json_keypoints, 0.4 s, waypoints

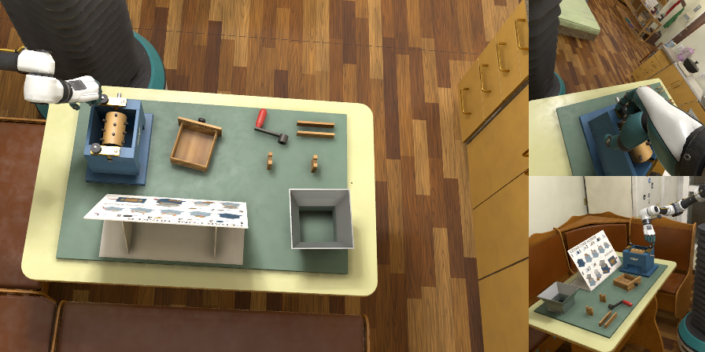R 382 -325 197, 1 -1 -100, 33 94 0, 36, tips 15 11 124, 16 82 125, 7 44 74, -10 40 66, -22 39 60. Base. Camera 1145 -797 1817, -13 33 -94, 83 54 8
{"arm": {"points": [381.1, -324.6, 317.1, 372.3, -351.9, 197.2, 391.1, -298.7, 197.0], "thumb": [14.9, 11.4, 124.4], "index": [16.2, 81.7, 125.3], "middle": [6.5, 43.9, 73.8], "ring": [-10.2, 40.1, 65.8], "little": [-21.7, 38.7, 59.7]}, "base": [0.0, 0.0, 0.000]}

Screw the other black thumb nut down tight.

{"arm": {"points": [397.5, -305.7, 317.4, 388.6, -332.7, 197.5, 407.3, -279.7, 197.3], "thumb": [15.0, 10.8, 124.3], "index": [15.1, 82.2, 125.3], "middle": [6.2, 43.8, 73.6], "ring": [-10.3, 40.1, 65.6], "little": [-21.0, 39.6, 59.2]}, "base": [0.3, -0.2, -0.001]}
